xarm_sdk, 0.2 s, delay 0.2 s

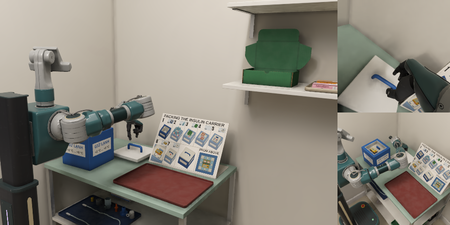R 662 26 123, 0 -1 -100, 100 -1 0, 28, tips 14 17 124, 15 76 125, 6 44 74, -10 40 66, -21 39 59. Base. Camera -716 -1089 677, 83 52 -22, 54 -84 2
arm.set_servo_cartesian([662.2, 26.0, 122.8, -179.8, 0.4, 89.2])
arm.set_gripper_position(246)
arm.move_thumb(14.5, 17.2, 124.1)
arm.move_index(14.9, 76.3, 125.2)
arm.move_middle(6.2, 43.7, 73.8)
arm.move_ring(-10.1, 40.2, 65.8)
arm.move_little(-21.3, 38.7, 59.2)
base.move(0.0, 0.0, 0.0)

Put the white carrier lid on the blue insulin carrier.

arm.set_servo_cartesian([669.4, 21.6, 108.8, -180.1, 0.4, 89.1])
arm.set_gripper_position(251)
arm.move_thumb(14.5, 17.9, 124.1)
arm.move_index(14.9, 75.8, 125.2)
arm.move_middle(6.2, 43.7, 73.9)
arm.move_ring(-10.2, 40.1, 65.7)
arm.move_little(-20.6, 38.9, 58.8)
base.move(-0.1, 0.0, 0.0)
